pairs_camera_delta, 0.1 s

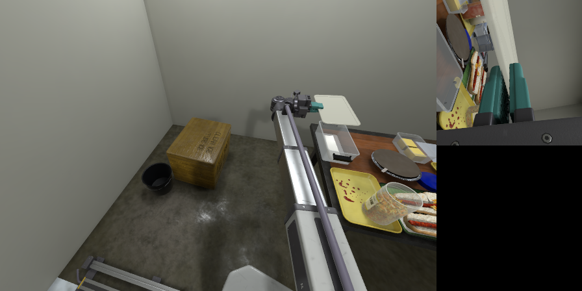R 470 -177 765, 97 13 -21, -6 -72 -69, 6. Base. Head 28 44. Camera 628, 0 -72 -69

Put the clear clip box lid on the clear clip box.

position x=+0 y=+20 z=+20 grip=-6 | base forward=+0 left=+0 turn_left=+0.0
